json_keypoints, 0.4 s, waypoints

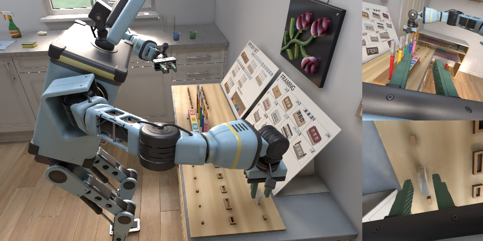R 599 -443 901, 0 1 -100, -100 1 0, 33. L 356 195 1066, 25 -97 4, -97 -25 1, 36. Base. Camera 318 -989 1559, 6 83 -55, 100 -9 -2
{"right": {"points": [599.6, -443.3, 1021.4, 625.5, -443.0, 901.3, 572.8, -442.4, 901.5]}, "left": {"points": [326.2, 311.4, 1061.9, 328.8, 188.3, 1066.4, 382.8, 202.0, 1066.1]}, "base": [0.0, 0.0, 0.000]}

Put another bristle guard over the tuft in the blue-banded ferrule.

{"right": {"points": [600.9, -442.6, 1021.4, 610.6, -442.8, 901.2, 587.7, -442.5, 901.6]}, "left": {"points": [326.4, 310.9, 1061.8, 329.1, 187.8, 1066.3, 383.0, 201.6, 1066.0]}, "base": [-0.7, 0.4, 0.000]}
